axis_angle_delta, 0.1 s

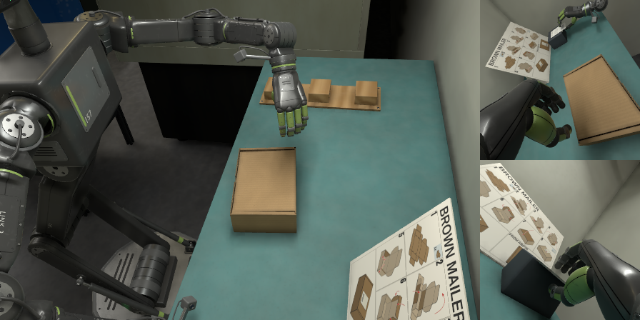R 524 -530 925, 81 -35 -46, 47 -6 88, 29, tips 15 25 124, 21 68 125, 4 69 125, -13 69 121, -28 71 109. L 561 43 1038, 0 0 -100, -21 98 0, 31, tips 15 -24 124, 21 -70 125, 4 -70 125, -13 -70 122, -27 -73 110. Base. Camera 614 -738 1690, -16 70 -69, 99 12 -11

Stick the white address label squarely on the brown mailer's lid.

right position: 0.0 0.0 0.0; gripper: 2.0; thumb: 0.0 0.4 0.1; index: 0.0 -0.3 0.1; middle: 0.0 -0.6 0.0; ring: 0.0 -0.5 0.0; little: 0.0 -0.5 0.0
left position: 0.0 0.0 0.0; gripper: 3.1; thumb: 0.0 0.0 0.0; index: 0.0 0.0 0.0; middle: 0.0 0.0 0.0; ring: 0.0 0.0 0.0; little: 0.0 0.0 0.0
base: 0.0 0.0 0.0
